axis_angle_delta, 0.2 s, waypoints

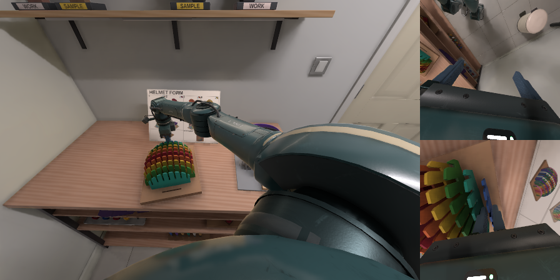R 640 -308 87, 0 0 -100, 84 -55 0, 13. L 271 330 458, 1 0 -100, 0 100 0, 110. Base. Head -45 41. Camera 90 -60 584, 54 -54 -65, -71 -71 0

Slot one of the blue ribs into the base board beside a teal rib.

right position: 0.0 0.1 0.1; rotation: 0.21 -0.81 0.55 0.1; gripper: 1.3
left position: 0.0 0.0 0.0
base: 0.0 0.0 0.0
